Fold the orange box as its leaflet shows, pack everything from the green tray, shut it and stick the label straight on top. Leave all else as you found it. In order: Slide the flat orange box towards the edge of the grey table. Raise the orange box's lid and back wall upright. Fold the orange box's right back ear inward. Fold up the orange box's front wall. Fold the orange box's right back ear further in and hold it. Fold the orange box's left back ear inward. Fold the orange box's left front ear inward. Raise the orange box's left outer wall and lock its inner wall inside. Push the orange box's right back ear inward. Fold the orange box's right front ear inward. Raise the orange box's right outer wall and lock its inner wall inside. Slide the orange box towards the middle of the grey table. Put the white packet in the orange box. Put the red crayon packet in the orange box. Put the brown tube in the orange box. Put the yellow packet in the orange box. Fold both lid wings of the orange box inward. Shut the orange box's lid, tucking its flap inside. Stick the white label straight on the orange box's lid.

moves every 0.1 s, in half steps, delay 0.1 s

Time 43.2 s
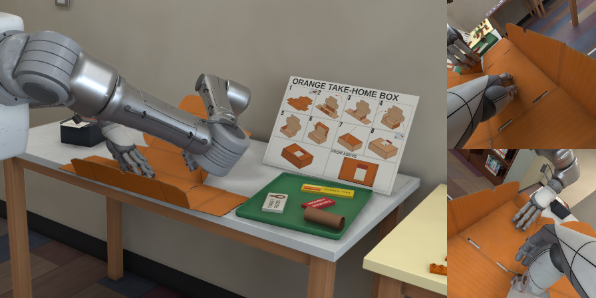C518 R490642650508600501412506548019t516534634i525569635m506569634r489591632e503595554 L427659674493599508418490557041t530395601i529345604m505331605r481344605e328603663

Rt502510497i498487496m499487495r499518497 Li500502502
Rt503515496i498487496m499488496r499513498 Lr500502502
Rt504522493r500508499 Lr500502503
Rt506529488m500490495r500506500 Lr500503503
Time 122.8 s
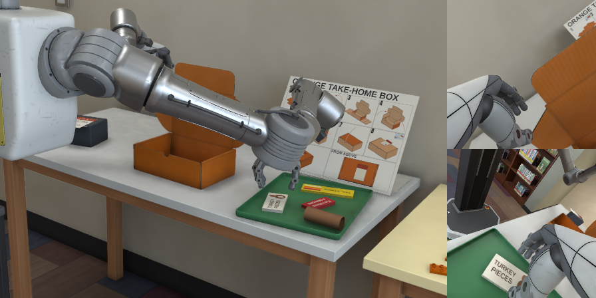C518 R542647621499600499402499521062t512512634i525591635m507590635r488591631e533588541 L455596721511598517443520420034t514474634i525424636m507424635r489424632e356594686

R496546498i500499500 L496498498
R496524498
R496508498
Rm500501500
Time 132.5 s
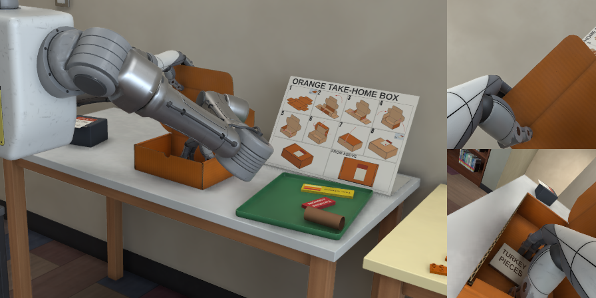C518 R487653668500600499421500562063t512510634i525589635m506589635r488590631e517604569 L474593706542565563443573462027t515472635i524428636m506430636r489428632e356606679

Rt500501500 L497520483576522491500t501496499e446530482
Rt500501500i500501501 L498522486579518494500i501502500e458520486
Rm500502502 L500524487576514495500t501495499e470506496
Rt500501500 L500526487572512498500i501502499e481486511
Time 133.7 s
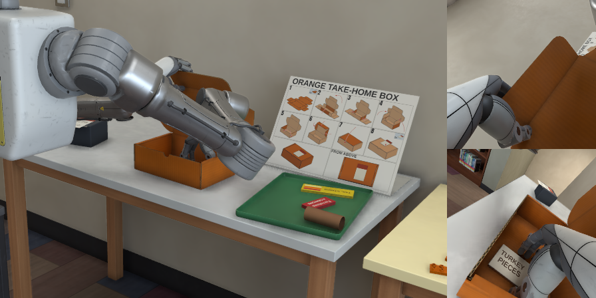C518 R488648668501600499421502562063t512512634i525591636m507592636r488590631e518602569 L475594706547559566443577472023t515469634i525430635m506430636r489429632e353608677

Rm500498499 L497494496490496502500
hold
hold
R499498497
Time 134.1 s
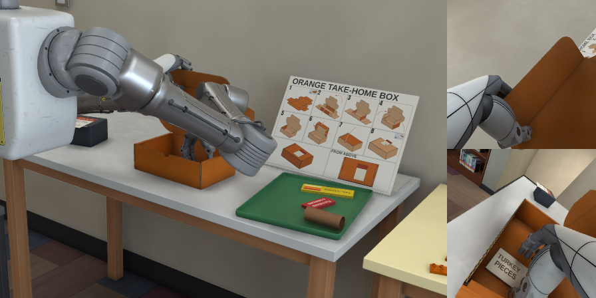C518 R487647668501600498421502562062t512512634i525590636m507590635r488590631e518601569 L474594706545562564442575468023t515469634i525430636m506430636r489429632e354608678

R499494497501502498500t500501500i500499500m500499500r500499500 L495498502t500501500i500498499m500499499r500499500
R494462495508520488500t501504500i500496500m500496500r500496500 L463496524496498500500t499505500i500495499m500495499r500496500
R490424493517538475500t501509500i500495500m500497500e510504471 L427492548490496502500i500495500r500495500e431480517
R490414488518542473500t500501500i500500499m500499500r500499500 L412490557479496498500m500496500e419472520
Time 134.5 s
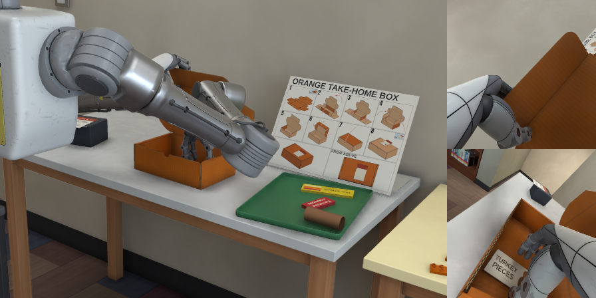C518 R488642668507600501428504569057t513515634i525587636m507588635r488588631e519601568 L470594709544564563442574466029t515472634i525427635m507427635r489426632e351607678

R496430485515536478500t500502500i500498500m500499500r500499500 L420492549467496495500e429472516
R521454477508522488500t500498500i501500500 L439498541451496491500e449474513
R546472462504510497500i500499500 L455504531436494489500e462474510
R575486443500502504500 L464504522427494486500e471474510
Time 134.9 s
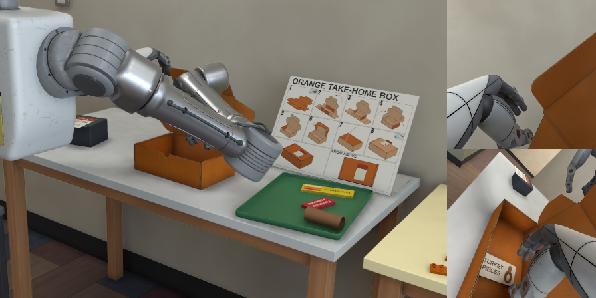C518 R491628663520598508445505583053t513516634i525585635m507586635r488586631e523600560 L454594719547579539448561440033t515474634i525425635m507424635r489423632e334600682

R595492426496498507500 L466504519423494484500e471474510
R608492417496496509500 L466506519424494482500e469474509
R614494418495494511500 L465510521424494482500
R619496423495494511500 L464512522423496484500
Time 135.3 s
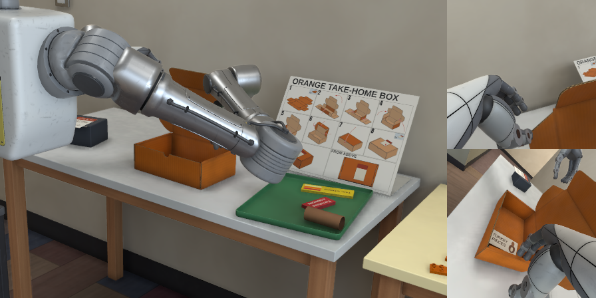C518 R513627648514599506443503582054t513516634i525585635m507586635r488586631e531593541 L447596721557582496457526414033t515474634i525425635m507424635r489423632e326595683

R622498429495496511500 L465512521428496484500
R624502434496496509500 L477508511452496489500
R627504438494496508500
R630506442494496508500
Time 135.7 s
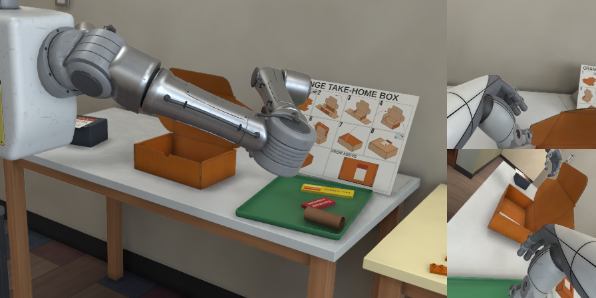C518 R535627636508600504440502580054t513516634i525585635m507586635r488586631e534586531 L443598723564571470460497409033t515474634i525425635m507424635r489423632e322593683

R630506444496496509500 L499498497
R629506443496496507500 L498498499500500500500
R622504447495496506500 L498498499
R579502463
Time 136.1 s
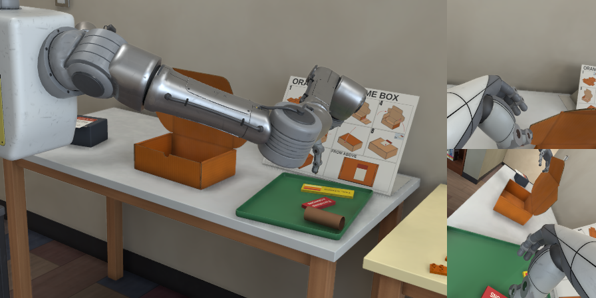C518 R565629623500600501437499578054t513516634i525585635m507586635r488586631e536580532 L443598723564571470460497409033t515474634i525425635m507424635r489423632e322593683

R529498486
hold
hold
hold
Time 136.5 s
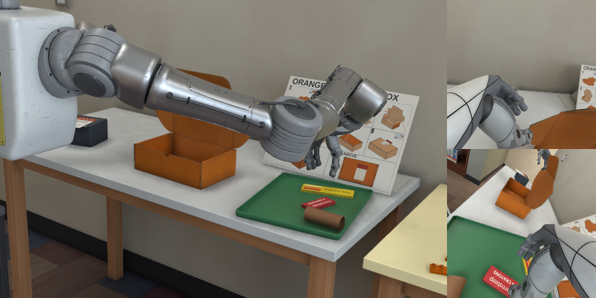C518 R570629621500600500437500578054t513516634i525585635m507586635r488586631e537579534 L443597723564571470460497409033t515474634i525425635m507424635r489423632e322593683

R497500501500500500500
L498500499
L498500499
hold
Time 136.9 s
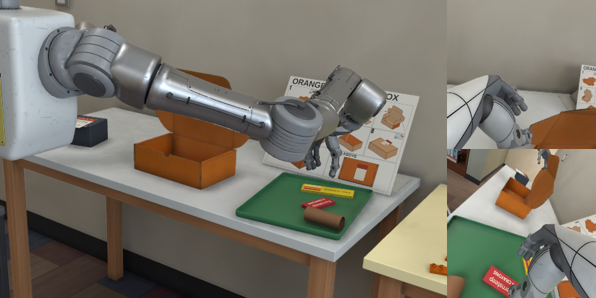C518 R569630621500600500437500578054t513516634i525585635m507586635r488586631e537579534 L443598723564571470460497409033t515474634i525425635m507424635r489423632e322593683

hold
R497546501t500501500i500499500r500499500
R496590503t500506500i500497500m500498500
R496604503t500501500i500499500
R497584501
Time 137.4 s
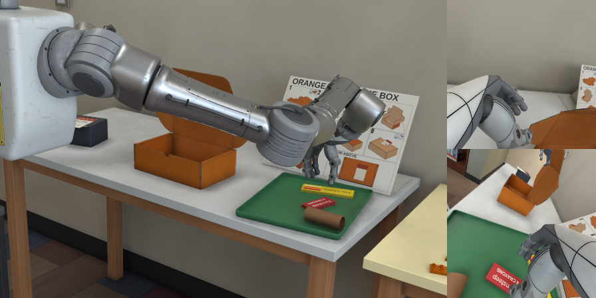C518 R569641621499600500437500578049t513519634i525584635m507585635r488586632e534586537 L443598723564571470460497409033t515474634i525425635m507424635r489423632e322593683

R496560500
R496536498 L496498498
R498514499
hold
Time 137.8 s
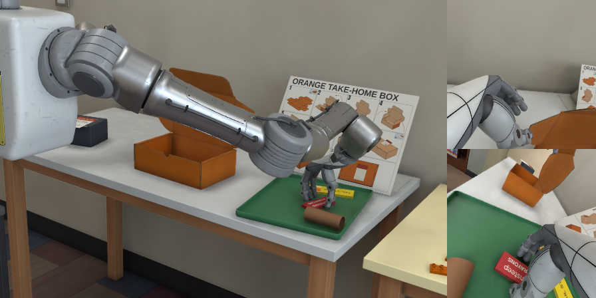C518 R569653622499600500437500578051t513517634i525584635m507584635r488586632e532590539 L443598723564571470460497409033t515474634i525425635m507424635r489423632e322593683

hold
Rm500501500
Rt500501500i500499500m500499500r500498500
Rt501505500i500495500m500496500r500495500
Rr500495500
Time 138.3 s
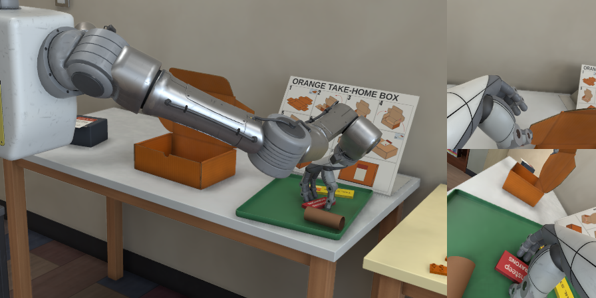C518 R569653622500600500437500578050t513517634i525583635m507583635r488583632e532590539 L443598723564571470460497409033t515474634i525425635m507424635r489423632e322593683

Rm500495500r500495500
Rt501504500i500495500m500496500r500495500
Rt501504500i500495500m500496500r500495500
Rt501504500i500495500m500496500r500495500
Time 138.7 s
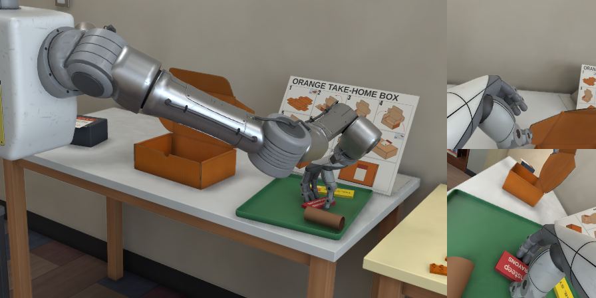C518 R569653622500600500437500578043t514521634i525581636m507577635r488577632e532590539 L443598723564571470460497409033t515474634i525425635m507424635r489423632e322593683

Rt501504500i500494500m500496500r500494500
Rt500501500m500496500r500494500
Rt500499500i500493499m500501500r500499500
Ri500492499
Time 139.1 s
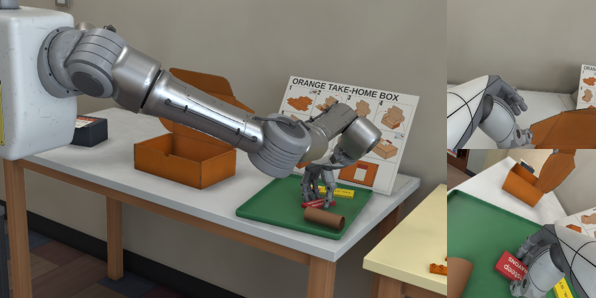C518 R569653622499600500437500578039t514522634i525580636m506574635r488572632e532590539 L443598723564571470460497409033t515474634i525425635m507424635r489423632e322593683

Rt500501500i499493500
Rt500502500i499500500m500499500r500498499
Rt501507499i499498499m500498500
Rt501512498i499495498m500497499
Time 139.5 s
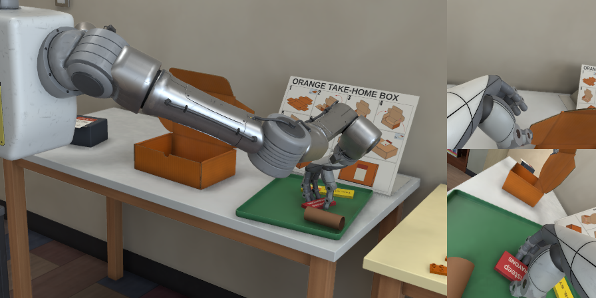C518 R569653622500600500437500578037t514522634i525575636m506575635r488573631e532590539 L443598723564571470460497409033t515474634i525425635m507424635r489423632e322593683

Rt501513498i500493499m500497499
R496500498t501512498i500494499
R496490498t501513498
R496474498t501513498i500494499m500497500
R498448499t501512498
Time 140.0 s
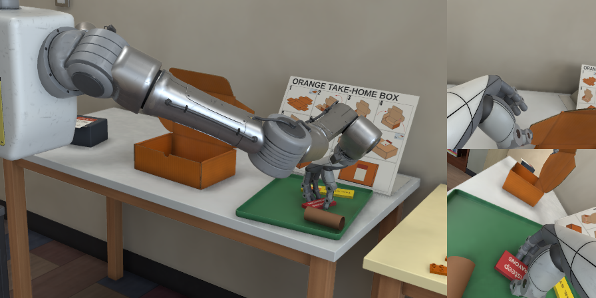C518 R569653622500600499437500578035t514523634i525574635m507574635r488573631e533589539 L443598723564571470460497409033t515474634i525425635m507424635r489423632e322593683

R498432499t500512498m500496499
R498450499t500511497i499493498
R496480498t500511497
Rt500512498
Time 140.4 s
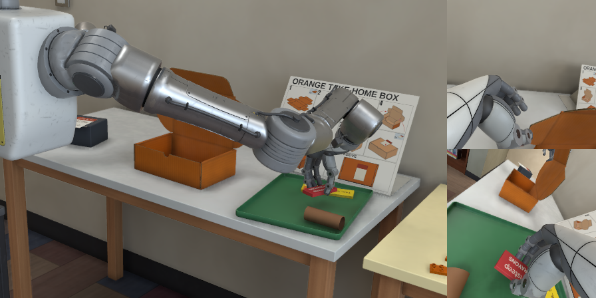C518 R569642622500600500437500578035t514524634i525574635m507574635r488573631e534585536 L443598723564571470460497409033t515474634i525425635m507424635r489423632e322593683

Rt500512498
Rt500512498
R498496499t500512498
Rt500512498
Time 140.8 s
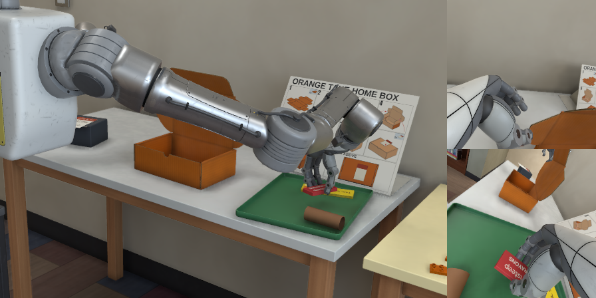C518 R569642622500600500437500578035t514523634i525574635m507574635r488572631e534585536 L443598723564571470460497409033t515474634i525425635m507424635r489423632e322593683

R500496500t500512498
Rt500512498
Rt500512498
Rt500512498
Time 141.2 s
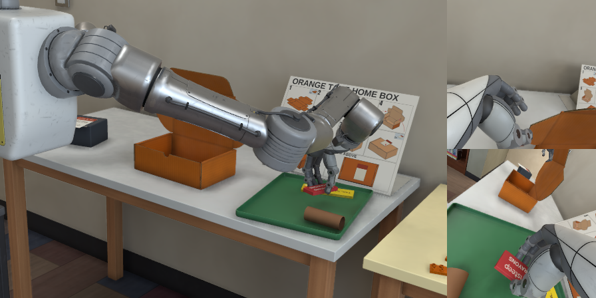C518 R569642622500600500437500578035t514523634i525574635m507574635r488572631e534585537 L443598723564571470460497409033t515474634i525425635m507424635r489423632e322593683

Rt500512498
R496482498t500512498
R493452501500502500500t500512498e509476496
R479438505500510500500t500512498
R457450514500518500500t500512498
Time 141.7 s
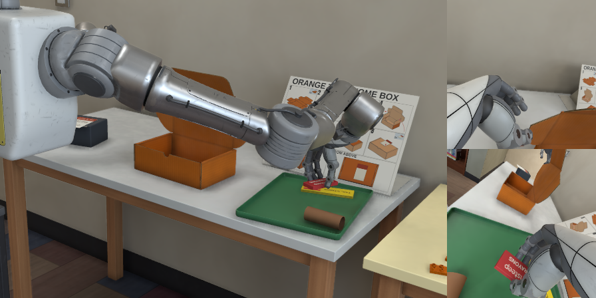C518 R568634623500600499439500579035t514523634i525574635m507574635r488572631e536582534 L443598723564571470460497409033t515474634i525425635m507424635r489423632e322593683

R433472523500528500500t500512498
R411482532500540500500t500512498
R388486541500550500500t500512498
R374486547500556500500t500512498
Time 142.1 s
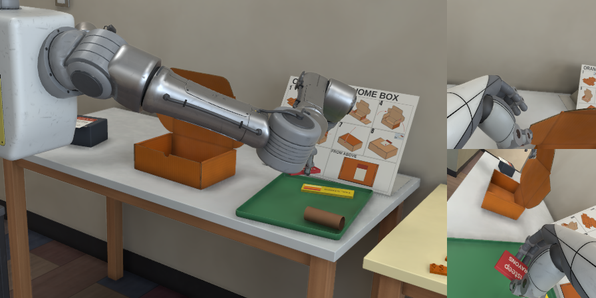C518 R554630628500600499458501591035t514523634i525574635m507574635r488572631e535582527 L443598723564571470460497409033t515474634i525425635m507424635r489423632e322593683

R367488552502556501500t500512498
R365490556504554502500t500512498e476562530
R370492560502550501500t500512498e470576561
R375496567502546501500t500512497
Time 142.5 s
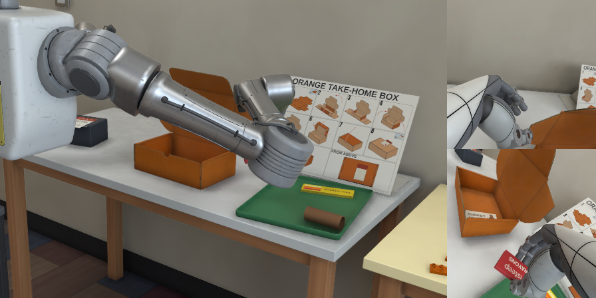C518 R527628639500600499496501600035t514523634i525574635m507574635r488572631e532590526 L443598723564571470460497409033t515474634i525425635m507424635r489423632e322593683

R380498575502540501500t500512497
R380500579500536500500t499512498
R382502580501534498500t499512498
R382504580501532498500t499512498
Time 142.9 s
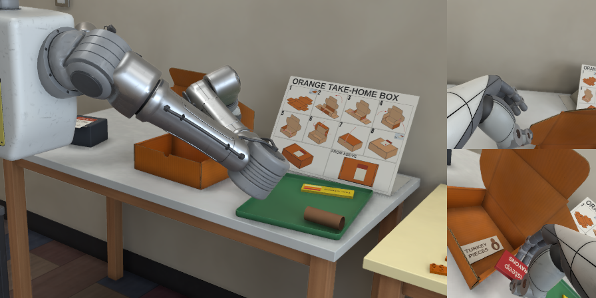C518 R502628654499600499524501597035t514523634i525574635m507574635r488572631e523605546 L443598723564571470460497409033t515474634i525425635m507424635r489423632e322593683

R382502580500532500500t499512498
R382502580500532500500t499512497
R389504574501530498500t499512497
R404504564501526498500t499512498e420502599
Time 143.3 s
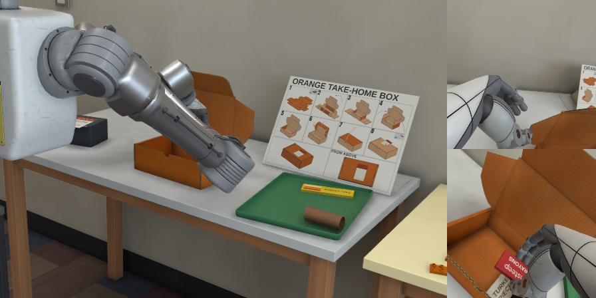C518 R477629671499600499546501589035t514524634i525574635m507574635r488572631e507612573 L443598724564571470460497409033t515474634i525425635m507424635r489423632e322593683

R427510548500520500500t499512498m499496498r501499500
R451522531500514500500t499512498
R474542516t499512498
R490564506499502502500t499512498m500496499r500499500
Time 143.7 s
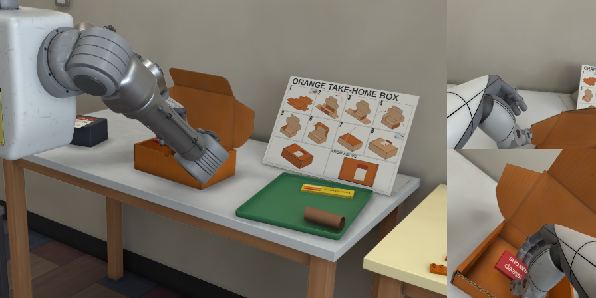C518 R463634681500600499558501581035t514523634i525574635m506574635r489572631e491614589 L443598724564571470460497409033t515474634i525425635m507424635r489423632e322593683

R498574499t499512498i500494499
R501574498t499512498
R501560498t499512498e497514483
R500544496t499512498
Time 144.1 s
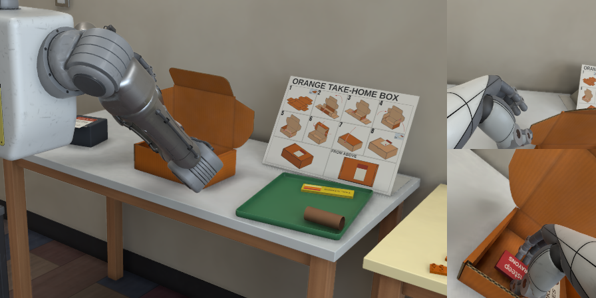C518 R463648681499600498558502581035t514523634i526574635m506574635r489572632e489618586 L443598724564571470460497409033t515474634i525425635m507424635r489423632e322593683

R502524496t499512498
Rt499512498
Rt499512498
Rt499512498
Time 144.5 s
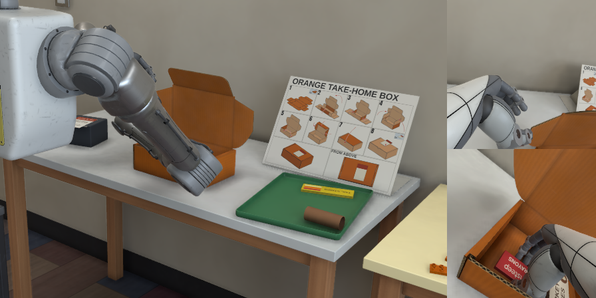C518 R463653681499600498558502581035t514523634i526574635m506574635r489572631e489620584 L443598724564571470460497409033t515474634i525425635m507424635r489423632e322593683

Rt499512498
Rt499512498
Rt499512497
R502500496t499512497
Rt499512498
R502500496t499512498
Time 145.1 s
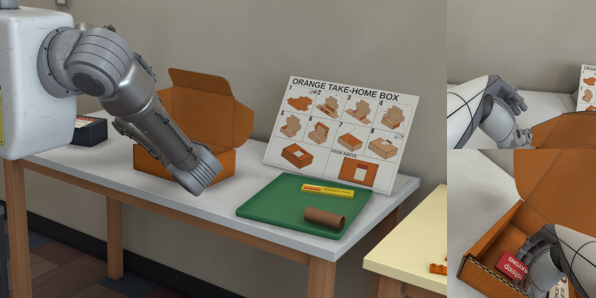C518 R463653681499600498558502581035t514523634i526574635m506574635r489572631e489620584 L443598724564571470460497409033t515474634i525425635m507424635r489423632e322593683

Rt499512498
Rt499513498
Rt499509498i499496499m500497499
Rt500503500i500499500m500499500r500499500
Rt500499500i500501500m500501500r500501500
hold
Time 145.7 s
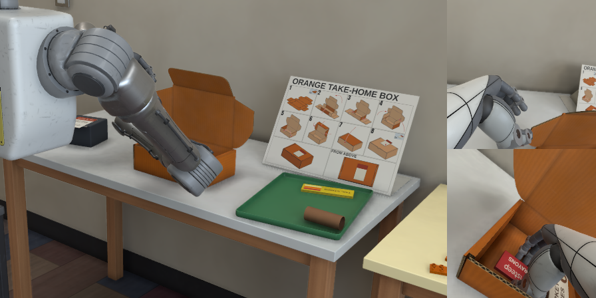C518 R463653681499600498558502581035t514523634i525574635m506574635r489572631e489620583 L443598724564571470460497409033t515474634i525425635m507424635r489423632e322593683

Ri500501500m500501500r500502500
Rt500500499i500502500m500501500
Rt500497500i500505500m500503500r500503500
Rt499495500i500509500m500507500r500507500
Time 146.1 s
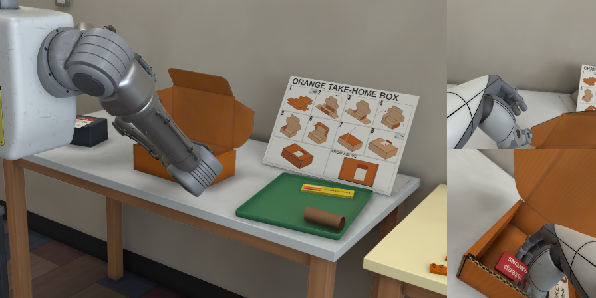C518 R463653681499600498558502581038t514521634i525575635m506575635r489575632e489620583 L443598724564571470460497409033t515474634i525425635m507424635r489423632e322593683

Ri500509500r500508500
Ri499508500m500505500r500505500
R499496497m500503500
R501476498t500499499m500503500
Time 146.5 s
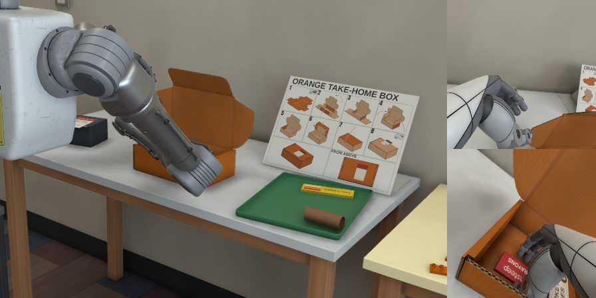C518 R463653681499600498558502581049t513517634i525584635m506581635r489582632e489620583 L443598724564571470460497409033t515474634i525425635m507424635r489423632e322593683

R501456498t500500499i500499500m500501500
R501462498t500502500i500497500m500499500
Rt500503500i500496500
hold
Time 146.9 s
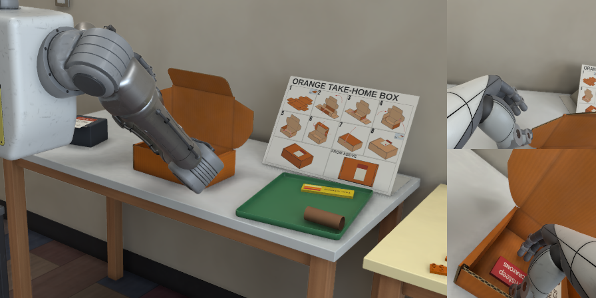C518 R463647681499600498558502581050t513518634i524584635m506583635r489582632e489618585 L443598724564571470460497409033t515474634i525425635m507424635r489423632e322593683

R499498497t500501500
R499490497t500499500i500501500m500501500r500502500
R500456496
R502422496503500499500e513472524
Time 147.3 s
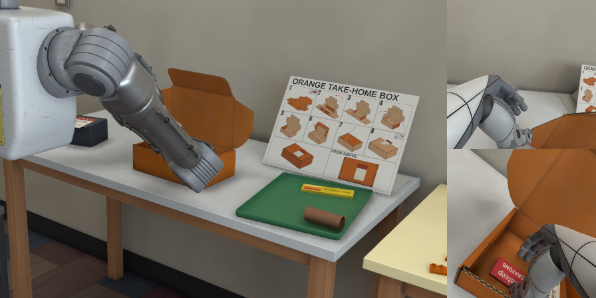C518 R463644681499600498558502581049t513518634i524583635m506583635r489584632e490617586 L443598724564571470460497409033t515474634i525425635m507424635r489423632e322593683

R509420491
R521438484
R538462472
R556478459
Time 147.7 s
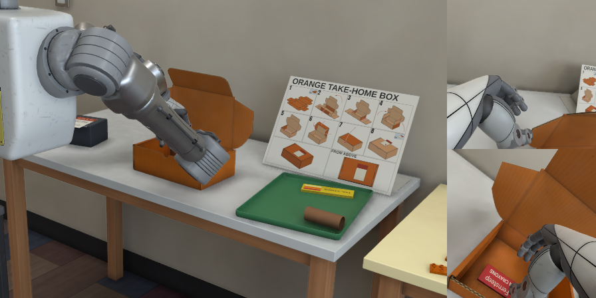C518 R467631678500600500558501582049t513518634i524583635m506584635r489584632e494614586 L443598724564571469460497409033t515474634i525425635m507424635r489423632e322593683

R578490443
R597492430e566498421
R608492422e570494409
R612492419e566490403
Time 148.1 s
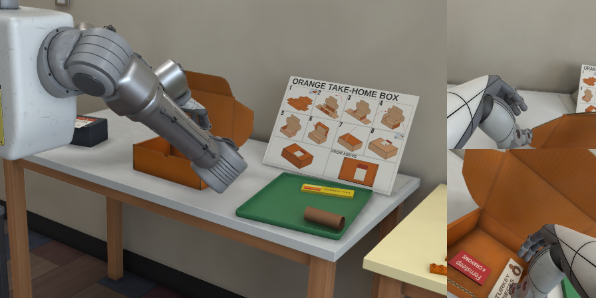C518 R483629667500600500558500582049t513518634i524583635m506584635r489584632e503614576 L443598724564571469460497409033t515474634i525425635m507424635r489423632e322593683

R612492419e559488400
R612492419e555482398
R610492418
R609494416
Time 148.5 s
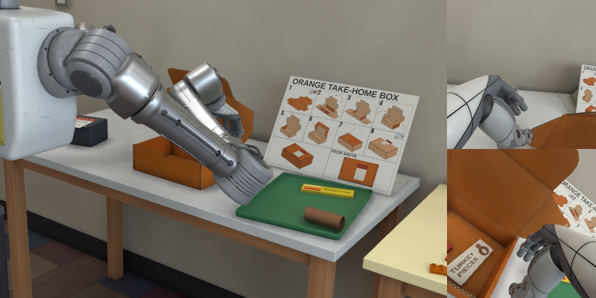C518 R509627649499600500558501582049t513518634i524583635m506584635r489584632e518611549 L443598724564571469460497409033t515474634i525425635m507424635r489423632e322593683

R606494412
R602496408
R599498404501498498500
R597498403e517456385
